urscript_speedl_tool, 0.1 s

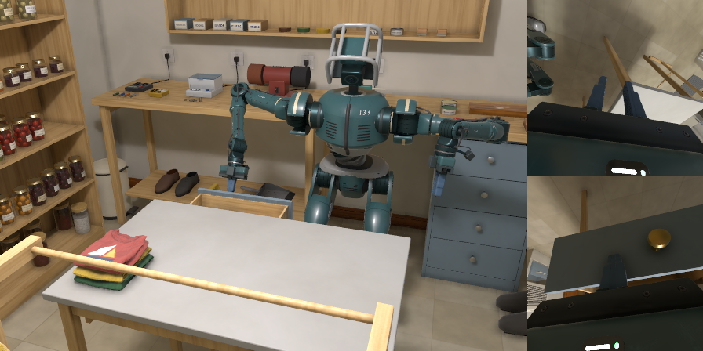R -160 914 1834, -18 83 -53, 95 0 -31, 0. L 560 738 1480, -16 96 -23, -12 -25 -96, 29. Base. Camera 1661, -1 41 91, 100 2 0

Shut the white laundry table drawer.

speedl(in_tool([-0.084, -0.002, 0.058, 0.00, 0.00, 0.00]), a=5) # right
rq_move(254) # right
speedl(in_tool([0.000, 0.000, 0.000, 0.00, 0.00, 0.00]), a=5) # left
rq_move(188) # left
set_base([0.000, 0.000, 0.00])
